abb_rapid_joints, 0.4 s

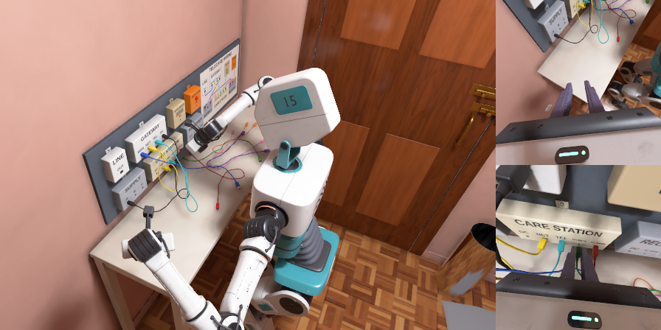R joints 120 24 -116 106 -108 64 87, 577 -83 124, 64 1 -77, 2 -100 0, 12. L joints 137 103 -93 109 -61 104 -30, 330 419 234, 38 -45 -81, -77 -64 0, 31. Torso joints 247. Base. Camera -147 877 1117, 29 -70 -66, -90 -43 6
T_ROB_R: MoveAbsJ [120.2,24.5,-116.0,106.4,-108.2,63.8,87.0], vmax, fine, tool0;
T_ROB_R: g_MoveTo 11.8;
T_ROB_L: MoveAbsJ [137.3,102.9,-93.3,109.0,-61.1,104.1,-29.5], vmax, fine, tool0;
T_ROB_L: g_MoveTo 30.8;
Set_torso [246.8];
Set_base [0.0,0.0,0.0];

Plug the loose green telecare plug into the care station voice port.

T_ROB_R: MoveAbsJ [119.7,24.3,-116.0,105.0,-108.4,63.1,86.0], vmax, fine, tool0;
T_ROB_R: g_MoveTo 0.0;
T_ROB_L: MoveAbsJ [137.3,102.8,-93.4,109.0,-61.1,104.0,-29.6], vmax, fine, tool0;
